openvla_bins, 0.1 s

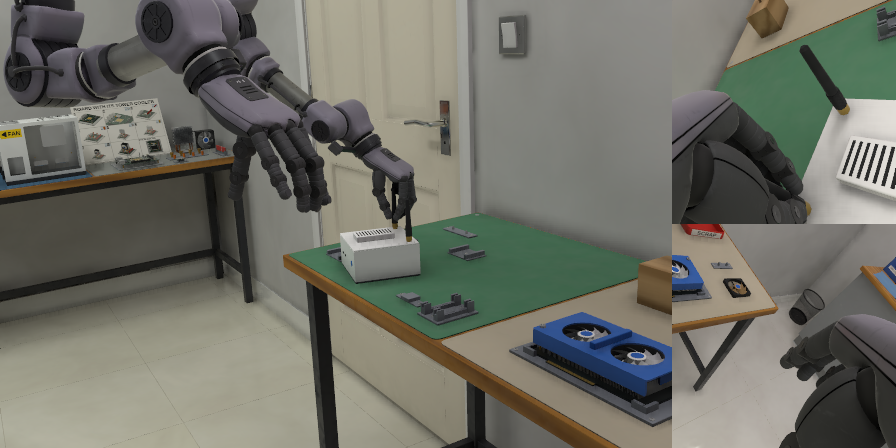R -69 -35 803, 7 96 26, 85 8 -53, 96, tips 15 -12 123, 26 105 124, 5 106 125, -16 106 122, -40 102 103. L 122 -22 1475, 7 96 26, -88 -7 47, 4, tips 15 -36 124, 21 -54 125, 5 -55 125, -12 -42 57, -27 -39 52. Base. Camera 475, -7 -96 -26

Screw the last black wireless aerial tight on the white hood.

128 128 128 128 128 128 255 128 128 128 128 128 128 128 128 128 128 128 128 128 128 128 128 128 128 131 151 136 0 128 130 129 128 128 128 128 128 128 128 128 128 128 128 128 128 128 128
